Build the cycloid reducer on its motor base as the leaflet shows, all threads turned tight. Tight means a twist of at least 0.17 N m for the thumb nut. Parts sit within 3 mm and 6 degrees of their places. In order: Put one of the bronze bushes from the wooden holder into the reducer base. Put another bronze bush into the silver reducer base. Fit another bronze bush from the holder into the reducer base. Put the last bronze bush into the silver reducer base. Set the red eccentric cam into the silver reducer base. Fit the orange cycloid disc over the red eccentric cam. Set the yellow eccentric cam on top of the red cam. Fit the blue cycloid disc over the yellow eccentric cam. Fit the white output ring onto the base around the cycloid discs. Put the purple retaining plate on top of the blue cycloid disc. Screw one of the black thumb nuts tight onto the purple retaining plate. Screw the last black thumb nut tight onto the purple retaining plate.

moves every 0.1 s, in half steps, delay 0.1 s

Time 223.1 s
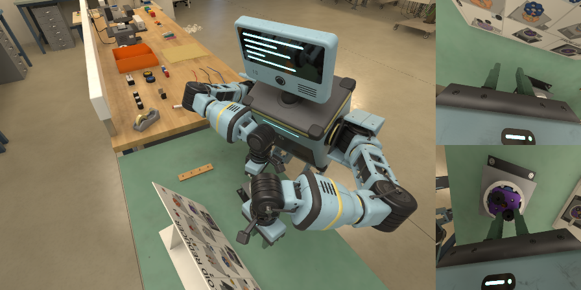C543 R524677390500600500433500426023e472614446 L520663329500600500442500581035e593629333

R498502499500614500500
R498504499499614502500
R497504501499616502500
R497504501500614500500
R499504502500614500500e525462509
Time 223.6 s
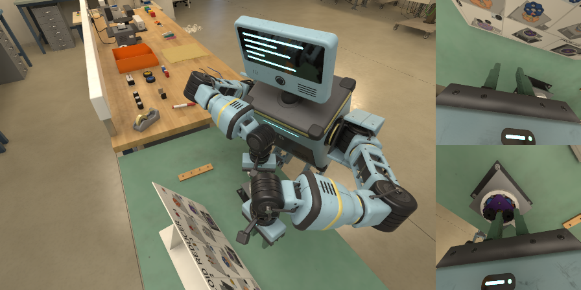C543 R524677390500600500402500522023e476606448 L520663329500600500442500581035e593629333

R499504502500612500500
R499504502500614500500
R499504502500612500500
R499504502502614501500
R502506501502614501500
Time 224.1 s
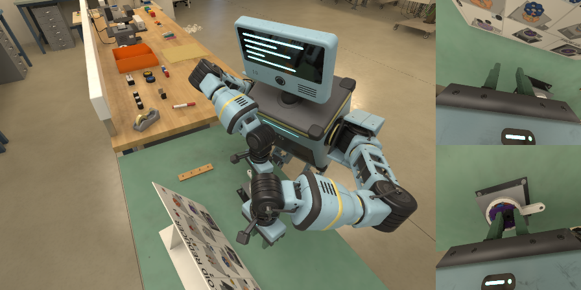C543 R524676390500600499471501596023e483596450 L520663329500600500442500581035e593629333

R502506501500606500500e543464506
R502506501500566500500
R500506500500524500500
hold
hold
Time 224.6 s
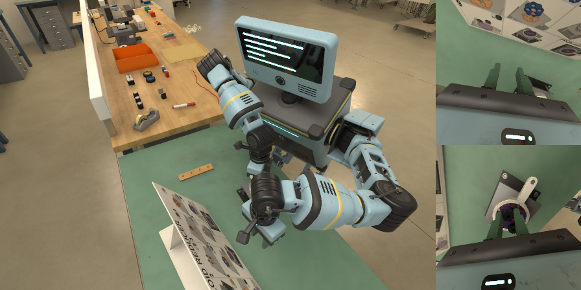C543 R524676390500600499543500590023e490589452 L520663329500600500442500581035e593629333

R500500500500500500500
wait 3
R500500500500498500510
R500500500500498500505
hold
hold
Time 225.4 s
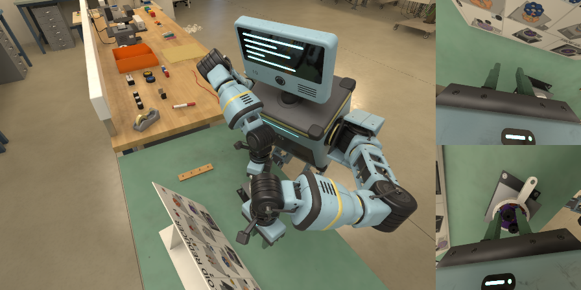C543 R524676390500600500542500591028e490589452 L520663329500600500442500581035e593629333

R500500500500482500500e480518495
R502502501500436500500e434564483
R500502500500400500500e412604472
R497502498500386500500
R498500496499384502500
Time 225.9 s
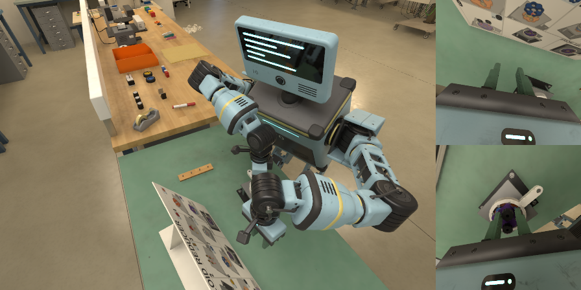C543 R524677391500600500502500600028e479601449 L520663329500600500442500581035e593629333

R503498499499384502500
R502500501500386500500
R498502499500384500500
R498502499500384500500
R500500500502384501500
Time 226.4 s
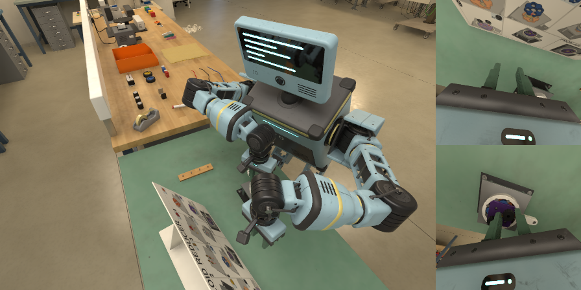C543 R524677390500600500412500548028e472613446 L520663329500600500442500581035e593629333

R502498501499382502500
R502500501499382502500e494522494
R500500500502386501500
R500500500500388500500
R500502500500392500500e497512498
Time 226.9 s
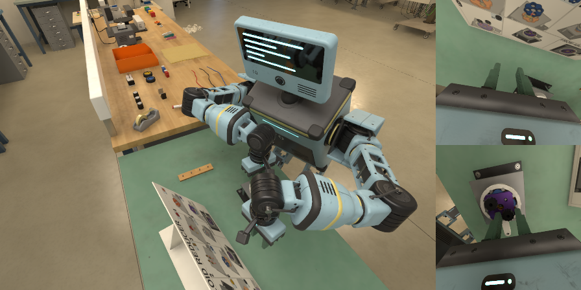C543 R524677390500600500417500445028e470621444 L520663329500600500442500581035e593629333

R500500500500390500500
R500500500502384501500e500510496
R500500500502384501500
R500500500500384500500
R500500500500382500500
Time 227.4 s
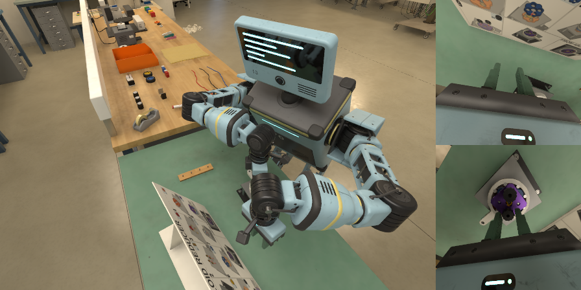C543 R524677390500600500506500400028e469625443 L520663329500600500442500581035e593629333

R500500500500382500500
R500500500499382502500e500514496
R500500500499382502500
R498500499500384500500
R498500499502396501500
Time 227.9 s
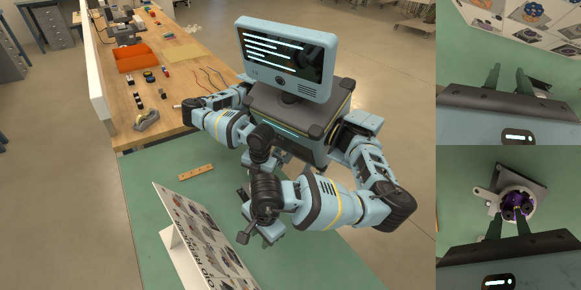C543 R524677390500600499592500460028e468630442 L520664329500600500442500581035e593629333

R500500500502438501500
R502500501500478500485
hold
hold
hold
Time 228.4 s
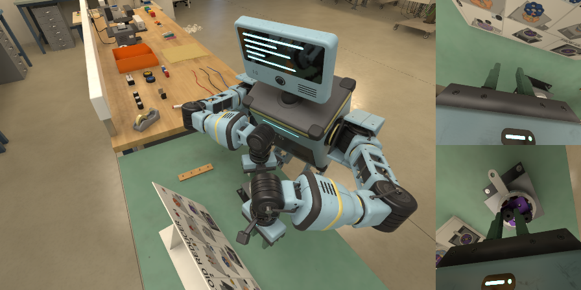C543 R524677390500600500600500509024e468633442 L520663329500600500442500581035e593629333

R498500499500512500500
R498500499500552500500
R498500499500594500500e499480506
R498500499500612500500
R498500499500614500500
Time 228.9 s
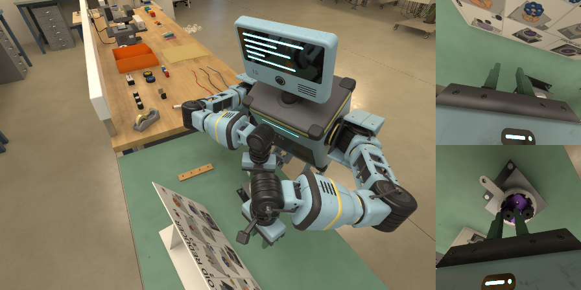C543 R524677390500600500596500472024e469631442 L520663329500600500442500581035e593629333

R498500499500616500500
R498500499498616499500
R500500500498616499500e500478507
R500502500498614499500
R500502500498614499500
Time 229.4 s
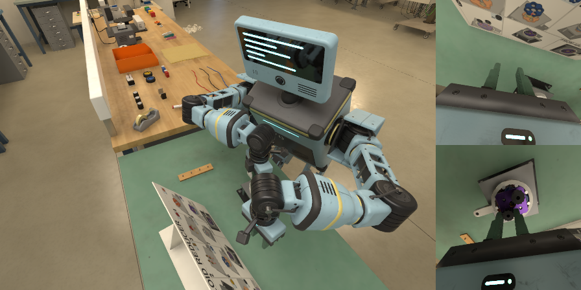C543 R524677390500600500522500402024e469626443 L520664329500600500442500581035e593629333

R500502500498614499500e503476506
R500502500500616500500
R499502497500616500500
R499502497498614499500
R499502497498616499500e508472507
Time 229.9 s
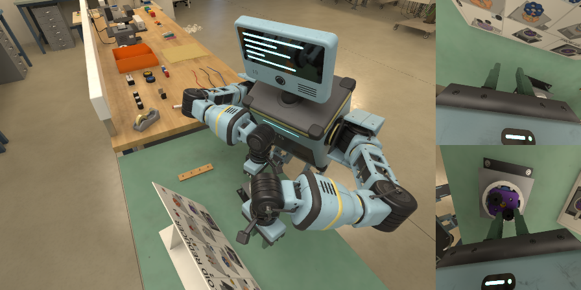C543 R524677391500600500425500434023e470620445 L520663329500600500442500581035e593629333

R499502497500614500500
R499502497500614500500
R499502497500612500500e512468507
R499502497500616500500
R498502499500616500500
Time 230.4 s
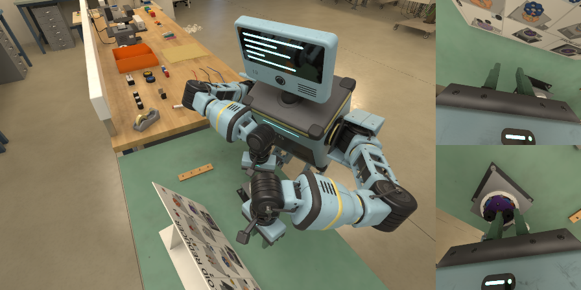C543 R524677391500600500406500534023e472612446 L520663329500600500442500581035e593629333

R498502499500614500500
R498502499499614502500
R498504499499614502500e523462508
R498504499500614500500
R498504499500614500500
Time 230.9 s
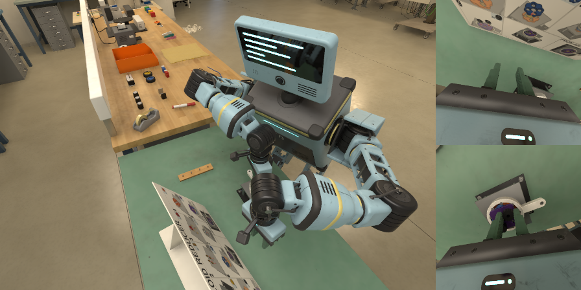C543 R524677390500600500485500599023e477604448 L520663329500600500442500581035e593629333

R498504499500614500500
R498504499500604500500e536458509
R498504499500562500500
R497504501499520502500
hold
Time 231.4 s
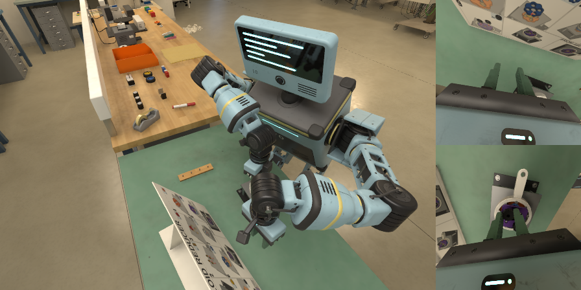C543 R524677390500600500569500573023e484594450 L520663329500600500442500581035e593629333

R497504501500500500500
R500500500
hold
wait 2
R500500500500500500510
R500500500500500500505
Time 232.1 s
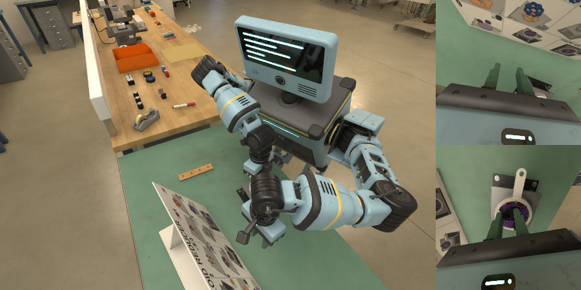C543 R524677390500600499570500571023e485594451 L520663329500600500442500581035e593629333

hold
hold
R500500500500494500500
R500502500502454501500
R499504502502410501500
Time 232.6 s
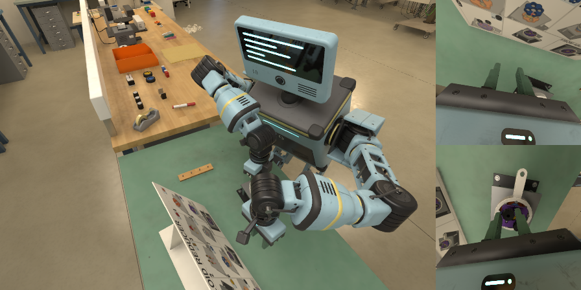C543 R524677390500600499566500575028e484594450 L520663329500600500442500581035e593629333

R497502501500388500500
R498500499500382500500e459556488
R500500500500382500500
R500500500500384500500
R500500500499382502500
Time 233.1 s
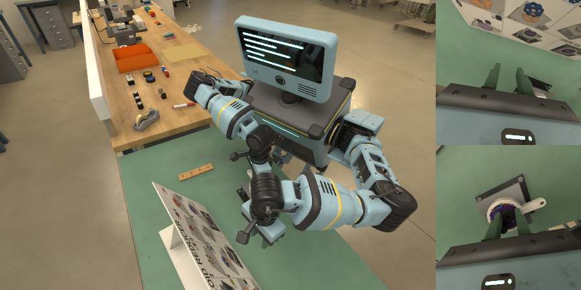C543 R524677390500600500467500594028e475606448 L520663329500600500442500581035e593629333

R500500500499382502500
R500500500500382500500
R500500500502382501500
R498500499500382500500e492526493
R500500500500380500500
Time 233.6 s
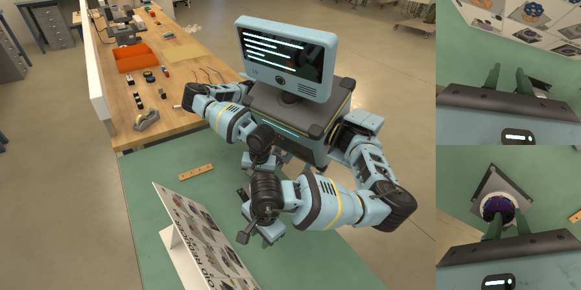C543 R524677390500600500401500513028e471616446 L520664329500600500442500581035e593629333

R500500500500382500500
R500500500500382500500
R500500500500386500500e498514496
R500500500499388502500e501502498
R502500501499388502500
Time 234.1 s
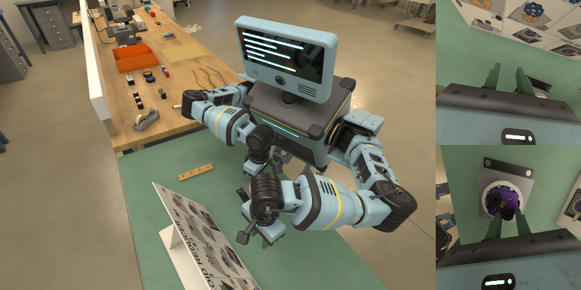C543 R524677390500600500443500418028e469622444 L520664329500600500442500581035e593629333

R502500501500384500500
R500502500502382501500
R499500497502384501500e498516496
R500500500500382500500
R500500500500380500500
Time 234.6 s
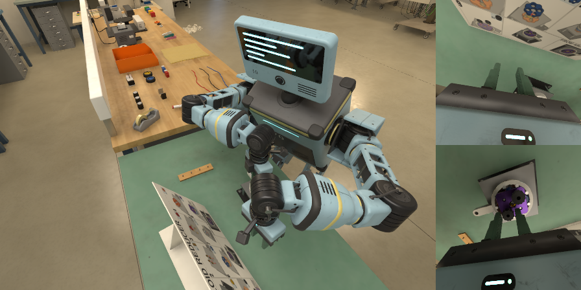C543 R524677390500600500545500411028e469627443 L520663329500600500442500581035e593629333

R498500499499380502500
R500500500499382502500
R500500500501382503500e499514497
R500500500502384501500
R500500500502416501500
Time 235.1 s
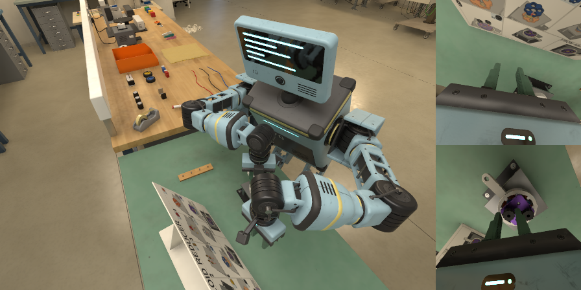C543 R524677390500600500600500501028e468632442 L520664329500600500442500581035e593629333

R500500500500466500485
hold
hold
R498500499500500500500
R498500499500502500500
R498500499499536502500
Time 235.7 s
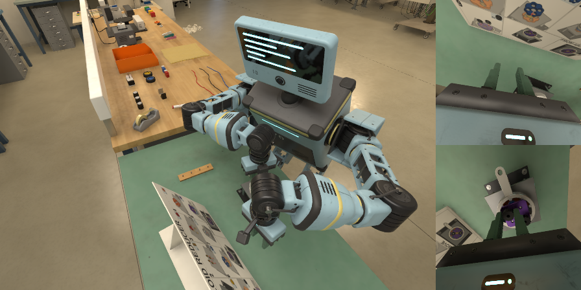C543 R524677390500600500596500528023e468634442 L520663329500600500442500581035e593629333

R498500499499582502500e500482504
R498500499500610500500
R498500499500616500500
R498500499500618500500
R498500499500620500500e500474507
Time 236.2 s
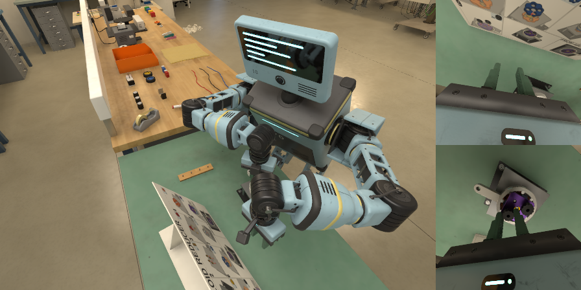C543 R524677390500600500585500448023e469631442 L520664329500600500442500581035e593629333

R498500499498618499500
R498500499498618499500
R498500499498616499500
R498500499498616499500
R498500499500616500500e503476506
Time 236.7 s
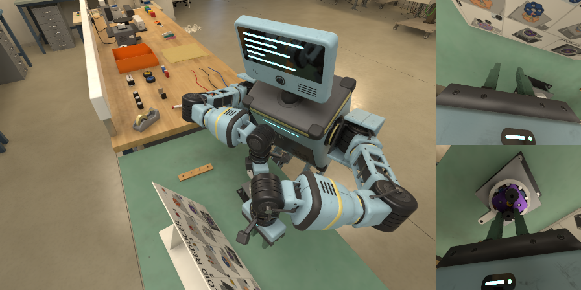C543 R524677391500600500493500400023e469625443 L520663329500600500442500581035e593629333

R498500499500618500500
R498502499500616500500
R498502499500616500500
R498502499500616500500e510468506
R498502499500616500500
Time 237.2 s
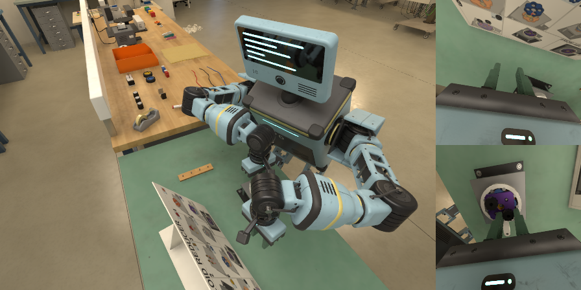C543 R524677391500600500408500461023e470619445 L520663329500600500442500581035e593629333

R498502499500618500500
R498502499500618500500
R498502499500616500500
R498502499500618500500e517464507
R498502499500618500500
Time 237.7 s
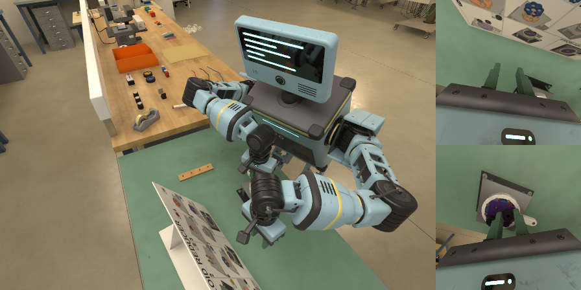C543 R524677391500600500423500563023e473611447 L520663329500600500442500581035e593629333

R498502499500616500500
R498502499500618500500
R498502499500618500500
R498504499499616502500
R498504499499616502500e534458508
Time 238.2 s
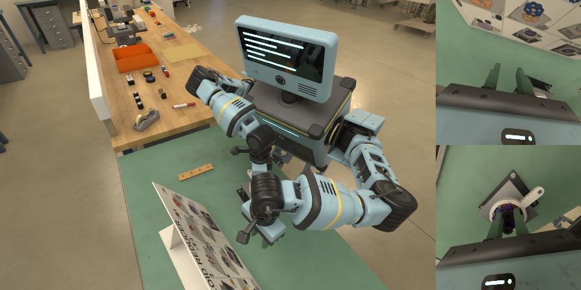C543 R524677390501600500521500598023e478602449 L520663329500600500442500581035e593629333

R498504499500582500500
R498504499500536500500
hold
hold
R500500500500500500500
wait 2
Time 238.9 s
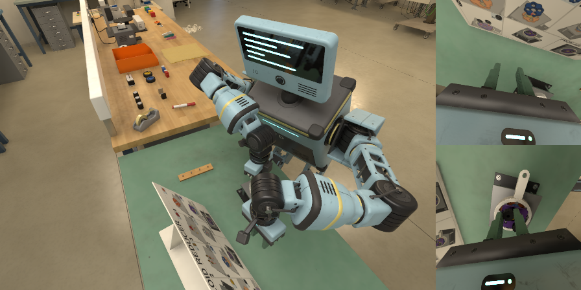C543 R524677390500600500564500577023e483596450 L520663329500600500442500581035e593629333

hold
hold
R500500500500500500510
R500500500500500500505
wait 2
R500502500500472500500
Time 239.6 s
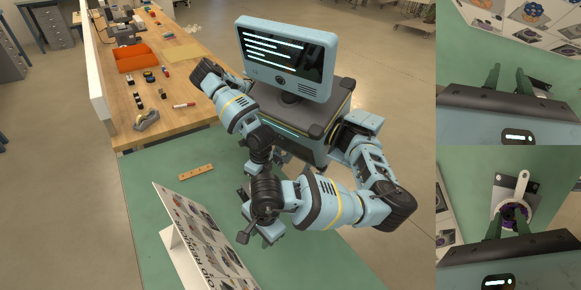C543 R524677390500600500564500577028e483596450 L520663329500600500442500581035e593629333

R500502500500424500500
R497502501500392500500
R498500499499384502500
R500500500499382502500
R500500500500382500500
